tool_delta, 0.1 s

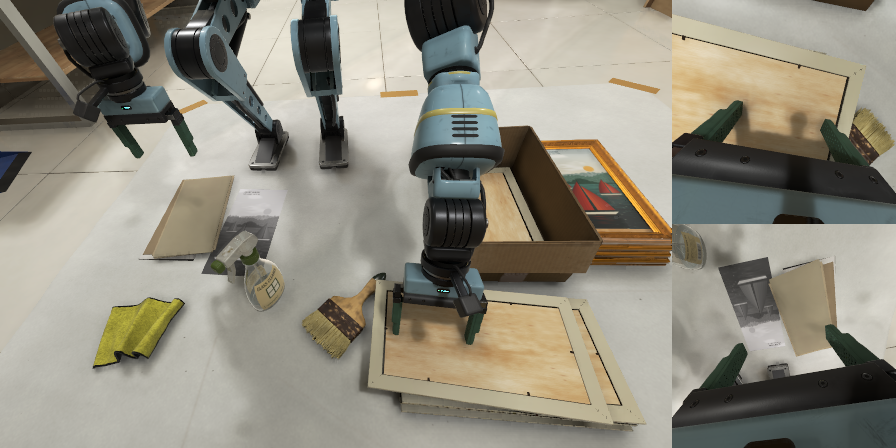R -385 341 520, 0 100 0, -100 0 6, 110. L 122 521 195, -6 92 -38, -99 0 16, 110. Camera 604, -6 76 65, 100 8 0

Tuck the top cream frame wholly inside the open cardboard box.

R500500500500500500500 L495471503502499494501
